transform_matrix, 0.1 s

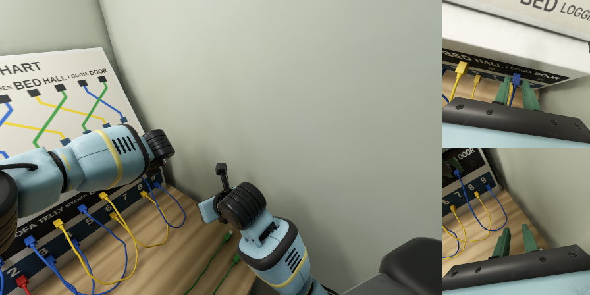R 497 -136 157, 70 13 -70, 17 -98 0, 25. L 680 47 186, 56 36 -75, 54 -84 0, 25. Base. Head -22 34. Camera 142 -33 603, 77 -31 -56, -37 -93 0
right matrix: 0.689 0.173 0.703 0.497 0.118 -0.985 0.127 -0.136 0.715 -0.004 -0.699 0.157; gripper: 0.025
left matrix: 0.632 0.536 0.560 0.680 0.401 -0.844 0.356 0.047 0.663 0.000 -0.748 0.186; gripper: 0.025
base: 0.000 0.000 0.000
head: -0.380 0.592

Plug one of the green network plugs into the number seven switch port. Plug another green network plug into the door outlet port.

right matrix: 0.690 0.169 0.704 0.496 0.115 -0.986 0.124 -0.135 0.715 -0.004 -0.699 0.158
left matrix: 0.622 0.562 0.546 0.645 0.415 -0.827 0.378 0.046 0.664 -0.008 -0.748 0.200
